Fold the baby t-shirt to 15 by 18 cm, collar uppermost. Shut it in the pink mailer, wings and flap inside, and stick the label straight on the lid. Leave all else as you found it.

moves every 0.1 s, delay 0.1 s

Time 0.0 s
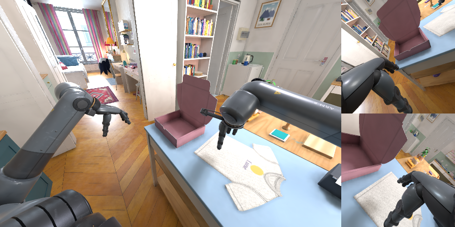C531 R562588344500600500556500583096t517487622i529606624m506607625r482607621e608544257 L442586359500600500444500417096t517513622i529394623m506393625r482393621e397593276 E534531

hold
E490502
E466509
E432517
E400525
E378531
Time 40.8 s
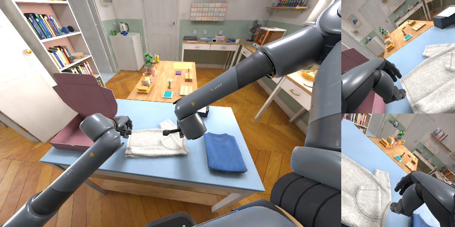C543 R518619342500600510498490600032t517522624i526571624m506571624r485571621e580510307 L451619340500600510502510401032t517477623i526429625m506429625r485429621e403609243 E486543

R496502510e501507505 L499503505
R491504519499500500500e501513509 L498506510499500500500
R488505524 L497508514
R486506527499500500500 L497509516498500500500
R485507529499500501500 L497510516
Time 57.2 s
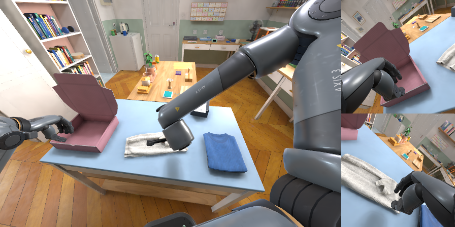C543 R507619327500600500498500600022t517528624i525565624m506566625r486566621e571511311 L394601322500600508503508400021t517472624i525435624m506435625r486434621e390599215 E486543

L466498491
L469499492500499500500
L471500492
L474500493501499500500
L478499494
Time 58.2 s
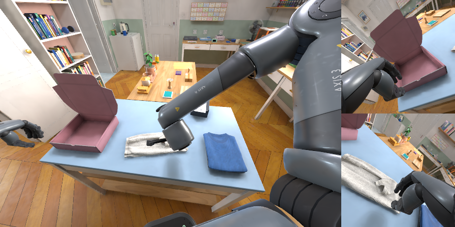C543 R506619327500600500498500600022t517528624i525565624m506566625r486566621e571511311 L369600316500600510506510401021t517472624i525435624m506435625r486434621e390597211 E486543

R500501497498503502500
R500502494496507504500e500500499
R499504489493512507500e499498499
R498505485490517510500e499498499
R497505481487522512500e501498499
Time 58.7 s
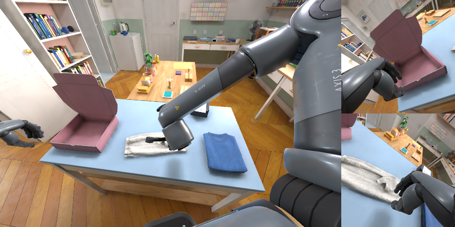C543 R506621323491599492512509599022t517528624i525565624m506566625r486566621e571510311 L369600316500600510506510401021t517472624i525435624m506435625r486434621e390597211 E486543

R495504479484528514500e501498498
R493502477482534515500e501498498
R491500477481540516500e502498498
R488498478480545516500e502498498
R486496481479550516500e502498498
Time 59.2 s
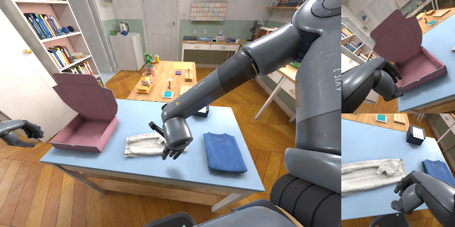C543 R501621310455587480559546567022t517528624i525565624m506566625r486566621e571509310 L369600316500600510506510401021t517472624i525435624m506435625r486434621e390597211 E486543

R483494484477555515500e502498498
R482492489476559514500e502498498
R482490494476562512500e503498498
R482489499475564510500e504499498
R483489503474564509500e504499498
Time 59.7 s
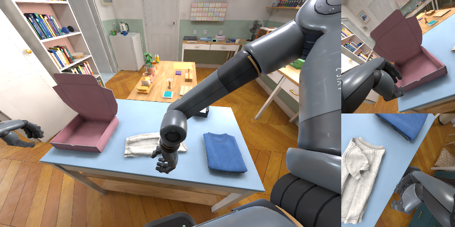C543 R490617305429569516561571464022t517528624i525565624m506566625r486566621e571508309 L369600316500600510506510401021t517472624i525435624m506435625r486434621e390597211 E486543

R483488508474564508500e504498498
R485489513474563506500e503499498
R487490516474561505500e503499498
R488490517475558505500
R490491519477554505500
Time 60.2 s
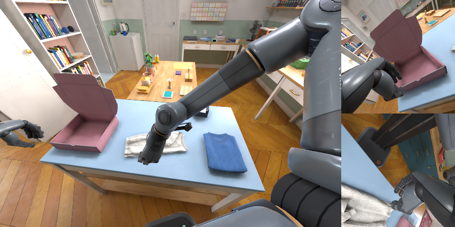C543 R484612311459578547478542412022t517528624i525565624m506566625r486566621e572506308 L369600316500600510506510401021t517472624i525435624m506435625r486434621e390597211 E486543

R492493520479550505500
R495494520481544505500
R496495519483538505500
R498496517485533504500
R499497514489526503500
